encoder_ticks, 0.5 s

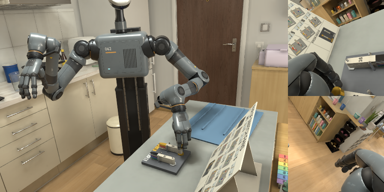R joints 19 38 9 138 41 -115 29, 480 -301 325, 0 1 -100, 100 0 0, 96, tips 17 -13 122, 29 106 123, 6 107 125, -18 107 121. L joints -2 47 -24 122 12 -72 54, 507 288 65, 0 1 -100, -97 -23 0, 14, tips 17 -32 123, 25 -61 124, 6 -63 124, -13 -41 60. Torso joints 706. Base. Camera 1338 241 596, -93 -10 -34, -8 99 -7
2267,2484,2148,3613,2514,744,2375,96,17,-13,122,29,106,123,6,107,125,-18,107,121,2026,2587,1779,3431,2181,1234,2668,14,17,-32,123,25,-61,124,6,-63,124,-13,-41,60,706,0,0,2048

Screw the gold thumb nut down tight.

2267,2485,2147,3613,2513,745,2375,96,17,-13,122,29,106,124,6,107,125,-18,107,121,2044,2799,1790,3414,2609,1508,2197,0,17,-42,120,25,-55,122,6,-57,122,-13,-42,57,707,0,0,2048
